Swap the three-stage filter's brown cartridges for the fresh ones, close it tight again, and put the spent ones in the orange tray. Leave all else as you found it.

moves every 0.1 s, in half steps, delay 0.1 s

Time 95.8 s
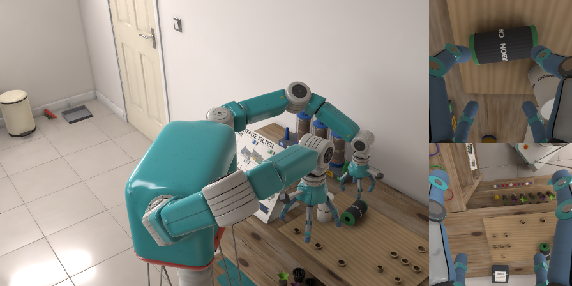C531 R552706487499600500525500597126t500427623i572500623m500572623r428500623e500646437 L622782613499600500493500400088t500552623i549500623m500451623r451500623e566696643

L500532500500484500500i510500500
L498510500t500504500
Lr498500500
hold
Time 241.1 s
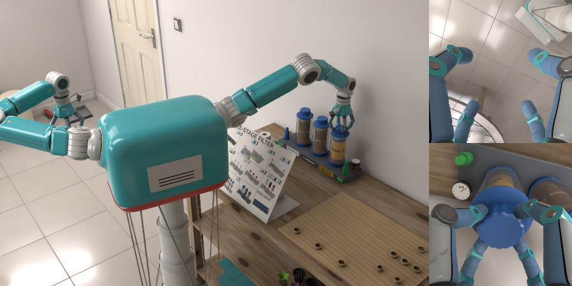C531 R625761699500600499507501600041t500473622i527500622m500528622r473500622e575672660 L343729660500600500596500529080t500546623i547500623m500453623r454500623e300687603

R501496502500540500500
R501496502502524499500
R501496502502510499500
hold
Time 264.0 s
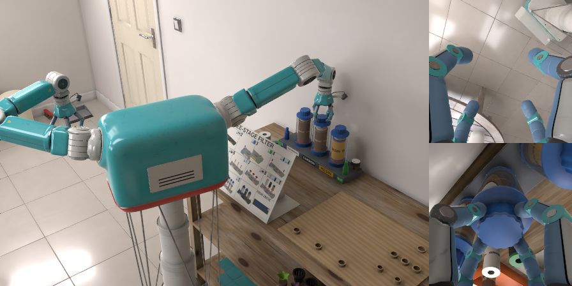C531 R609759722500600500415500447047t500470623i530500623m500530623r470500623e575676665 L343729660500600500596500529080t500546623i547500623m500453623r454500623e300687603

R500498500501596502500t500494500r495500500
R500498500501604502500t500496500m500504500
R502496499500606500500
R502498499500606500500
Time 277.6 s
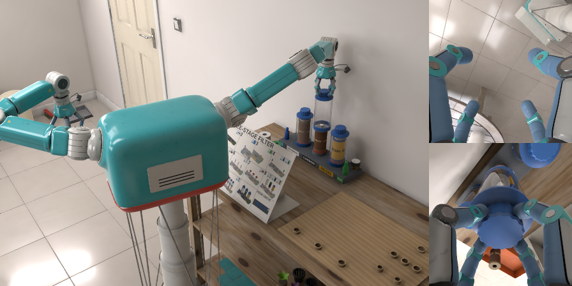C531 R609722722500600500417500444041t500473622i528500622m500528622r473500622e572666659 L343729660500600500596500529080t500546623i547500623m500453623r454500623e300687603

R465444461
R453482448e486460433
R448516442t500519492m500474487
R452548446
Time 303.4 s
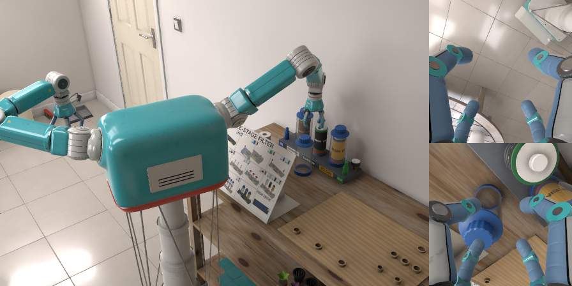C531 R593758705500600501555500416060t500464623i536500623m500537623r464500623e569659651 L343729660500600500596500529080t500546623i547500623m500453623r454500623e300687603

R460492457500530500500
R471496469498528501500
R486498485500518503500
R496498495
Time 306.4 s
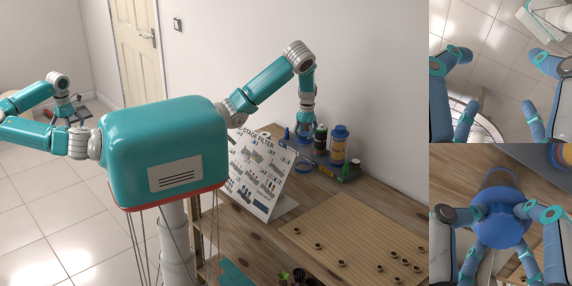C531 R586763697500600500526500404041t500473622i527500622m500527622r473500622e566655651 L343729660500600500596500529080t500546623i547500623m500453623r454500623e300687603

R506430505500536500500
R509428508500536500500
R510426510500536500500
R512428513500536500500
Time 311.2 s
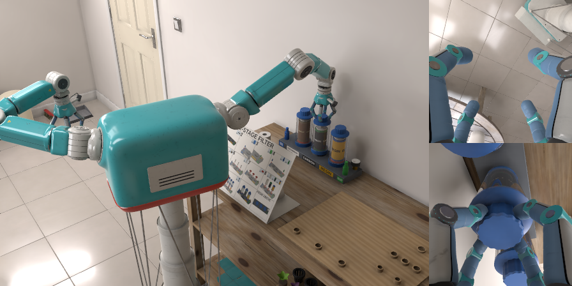C531 R609758722500600500418500558041t500473622i527500622m500527622r473500622e570671670 L343729660500600500596500529080t500546623i547500623m500453623r454500623e300687603

R499498496500584500500
R499498496500580500500t500524488i467499481m499465479r535499479
R499498496500570500500
R499498496500558500500
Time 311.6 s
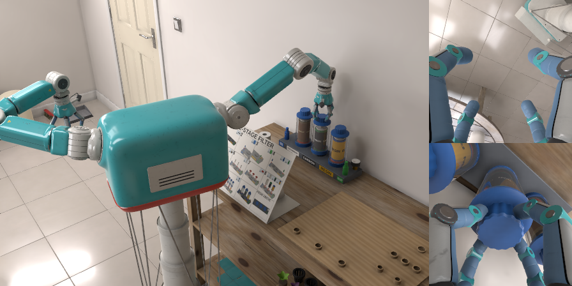C531 R609758722500600500467500594041t500473622i527500622m500527622r473500622e570671671 L343729660500600500596500529080t500546623i547500623m500453623r454500623e300687603

R499498496501548502500
R499498496501540502500
R499498496500524500500
hold
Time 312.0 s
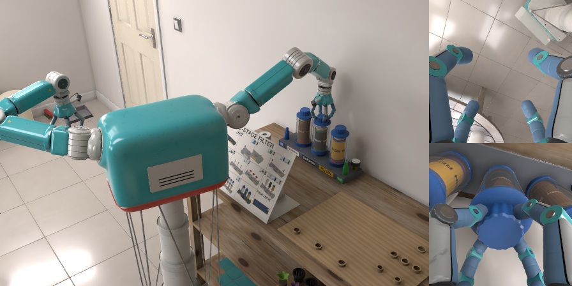C531 R609759722500600500500500600041t500473622i527500622m500527622r473500622e569670671 L343729660500600500596500529080t500546623i547500623m500453623r454500623e300687603

hold
R499498496500500500500t500518492i474500488m499472486r528500486
Rt500506498i490500497m500490497r510500497
R499494498500498500500t500499500i501500500m500501500r499500500
R500490500500488500500t500498500i502500500m500502500r498500500
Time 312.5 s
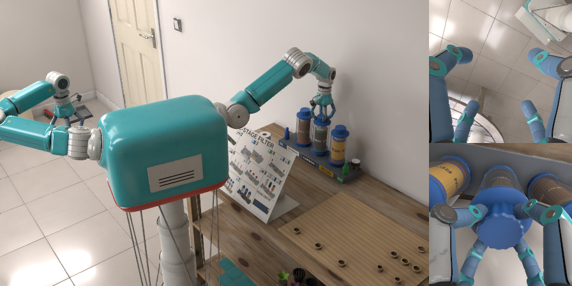C531 R609758722500600500501500600043t500472622i528500622m500528623r472500623e569670671 L343729660500600500596500529080t500546623i547500623m500453623r454500623e300687603

R500490500500456500500t500497500i503500500m500502500r498500500
R500492500499426498500t500497500i503500500m500503500r497500500
R500496500499412498500t500495500i505500500m500505500r495500500
R502498499500408500500m500505500
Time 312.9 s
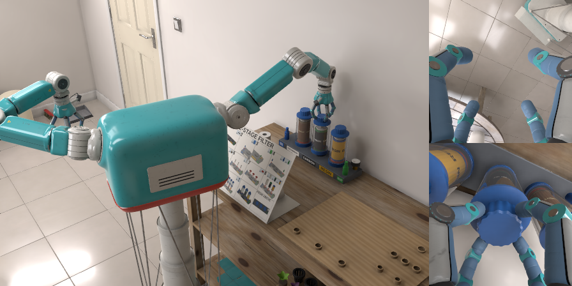C531 R609757722501600500463500593050t500468622i531500623m500531623r468500623e570670671 L343729660500600500596500529080t500546623i547500623m500453623r454500623e300687603

R500500497500408500500t500498500
R500498497499410498500t500499500i502500500
R500498500499408498500t500499501
R500498500500408500500
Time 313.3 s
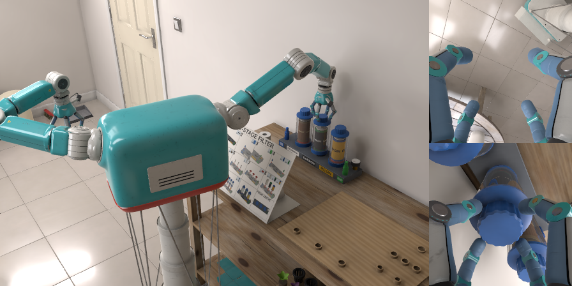C531 R609757722500600500412500548057t500465622i535500623m500535623r465500623e571671670 L343729660500600500596500529080t500546623i547500623m500453623r454500623e300687603

R502498499500408500500
R500498497499408498500
R499498498499408498500
R500498500500416500500t500504500i497500500m500496500r503500500
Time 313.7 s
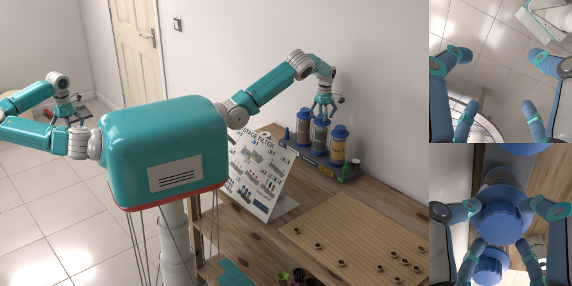C531 R609757722500600500402500480058t500464623i535500623m500535623r465500623e571671669 L343729660500600500596500529080t500546623i547500623m500453623r454500623e300687603

R500498500500446500500t500505500i496500500r504500500
R502498499500480500500t500505500m500496500r504500500
R500498497500500500500t500505500i496500500m500496500r504500500
R499498498500508500500t500505500i496500501m500496501r504500501
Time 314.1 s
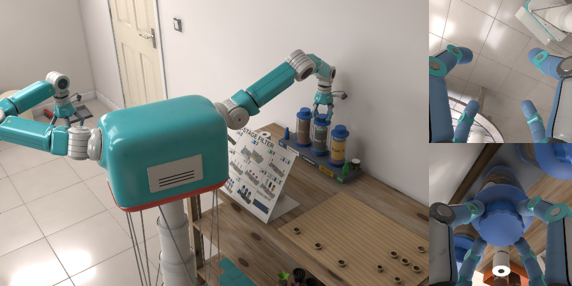C531 R609757722500600500413500450049t500469623i532500623m500531623r469500623e571672669 L343729660500600500596500529080t500546623i547500623m500453623r454500623e300687603

R502498499500520500500m500496501r504500501
R502498499500536500500t500502500i499500500m500499500r501500500
R499498498500556500500t500512495i484500493m500483493r516500493
R499498498501572502500t500521490i472500486m500471485r528500486
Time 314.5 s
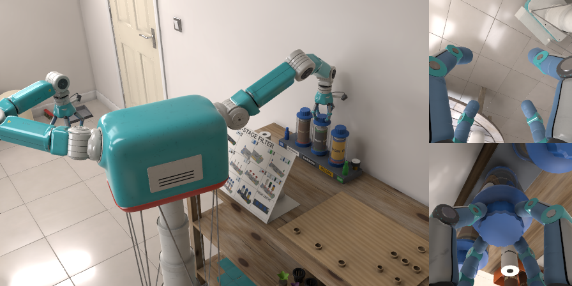C531 R609757722500600500405500469044t500471624i530500623m500529624r471500623e571672669 L343729660500600500596500529080t500546623i547500623m500453623r454500623e300687603

R500498500501584502500
R500496500500590500500t500519492i475500489m500474488r525500489
R499496498500592500500r524500489
R499496498501594502500
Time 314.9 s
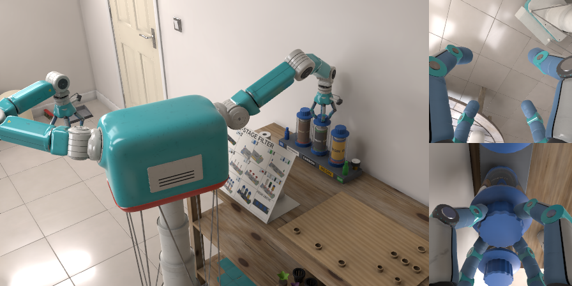C531 R609758722500600500405500532041t500473623i528500622m500527622r473500622e571671670 L343729660500600500596500529080t500546623i547500623m500453623r454500623e300687603

R499496498501594502500t500518492i476500489m500475488
R498496501500594500500
R498496501500594500500
R498496501503592500500
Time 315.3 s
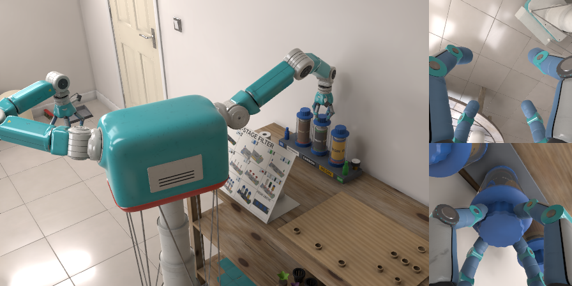C531 R609758722500600499449501586041t500473623i528500622m500527622r473500622e570671671 L343729660500600500596500529080t500546623i547500623m500453623r454500623e300687603

R498496501503592500500
R498496501501586502500t500514495i481500493m500481492r518500493
R498496501501554502500t500505498i493500498m500493498r507500498
R498496501500522500500t500499500i501500500m500501500r499500500
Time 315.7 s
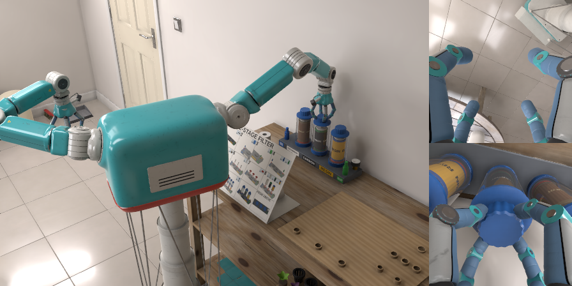C531 R609758722500600500510500599042t500473623i528500622m500528622r473500622e569671672 L343729660500600500596500529080t500546623i547500623m500453623r454500623e300687603

R498496501500502500500t500498500i502500500m500502500r498500500
R500496500500488500500t500497500i503500500m500503500r497500500
R500496500500454500500t500497500i504500500m500504500r497500500
R499498498500420500500t500495500i505500500m500505500r495500500
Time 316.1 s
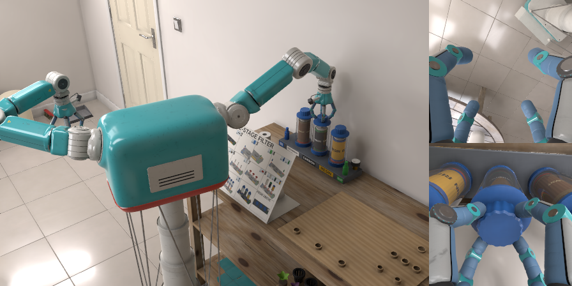C531 R609758722500600499507501600048t500469623i531500622m500530623r469500623e569671672 L343729660500600500596500529080t500546623i547500623m500453623r454500623e300687603

R500500497500406500500m500504500
R502498499500404500500i503500501m500503500
R502498499500402500500
R502498499500404500500r499500500
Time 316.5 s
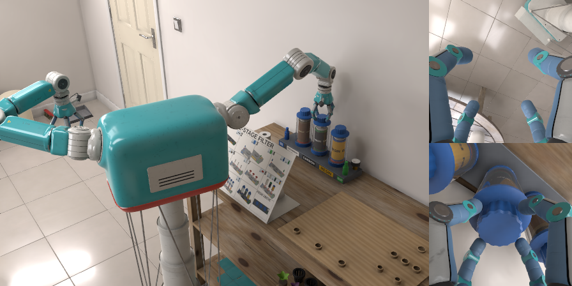C531 R609758722500600500440500580057t500465623i535500623m500535623r465500623e570671670 L343729660500600500596500529080t500546623i547500623m500453623r454500623e300687603

R500498497499404498500
R499498498500402497500
R502498499502402499500
R500496500500404500500
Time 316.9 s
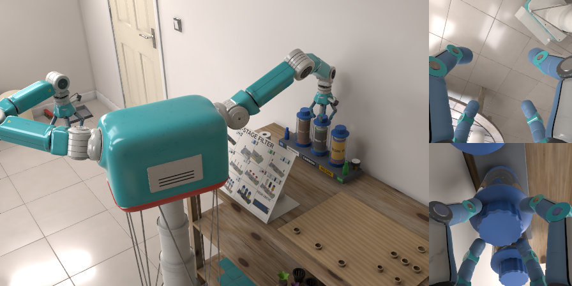C531 R609758722500600500402500520057t500465623i536500623m500535623r465500623e571671669 L343729660500600500596500529080t500546623i547500623m500453623r454500623e300687603

R500498497499402498500
R500498497499408498500t500504500i495500500m500496500r504500500
R500498500500444500500t500505500
R500498500500480500500t500505500i494500500m500496500r505500500
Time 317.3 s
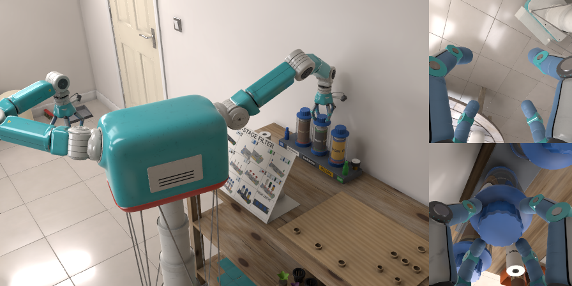C531 R609758722500600500411500454054t500467623i534500623m500534623r466500623e571672669 L343729660500600500596500529080t500546623i547500623m500453623r454500623e300687603

R502498499500498500500t500505500i494500500m500496500r504500500
R502498499500508500500t500504500m500496500r504500500
R499498498500530500500i499500499m500496500r504500500
R499498498500552500500t500512495i481500492m500483494r517500494
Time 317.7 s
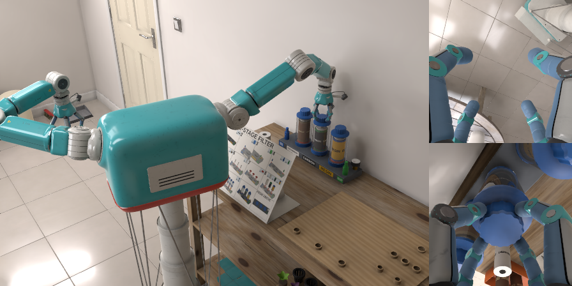C531 R609758722500600500411500455046t500471623i530500624m500530623r470500623e571672669 L343729660500600500596500529080t500546623i547500623m500453623r454500623e300687603

R499498498501576502500t500523489i466500482m500468484r532500484
R500498500501596502500t500527486i463500478m500465480r535500480
R500498500501604502500t500524488i466500481m500468483r532500482
R500496500500604500500t500522489i468500483m500470484r529500484
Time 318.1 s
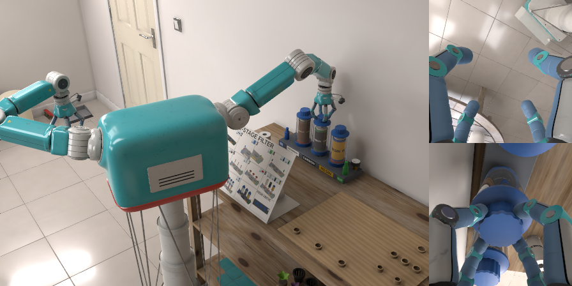C531 R609758722500600500401500515041t500473622i528500622m500528622r473500622e571672670 L343729660500600500596500529080t500546623i547500623m500453623r454500623e300687603

R500496500500604500500t500520491i470500485m500472486r528500486
R500496500501606502500i471500486m500473487r527500487
R498496501501606502500t500519491r526500487
R498498501501604502500i472500486m500474487
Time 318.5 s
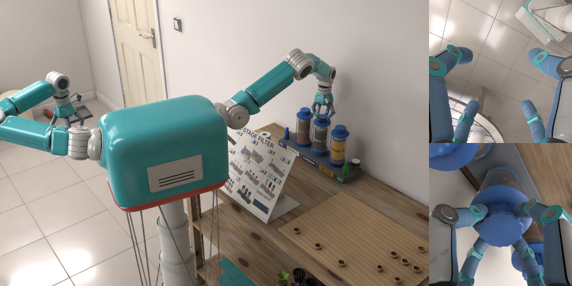C531 R609758722500600500441500581042t500473622i528500623m500528622r473500622e570671671 L343729660500600500596500529080t500546623i547500623m500453623r454500623e300687603

R498498501500604500500
R498496501500598500500t500515494i478500491m500480491r520500491
R498496501503562500500t500505499i492500498m500493498r507500498
R498496501503524500500t500499500i501500500m500501500r499500500
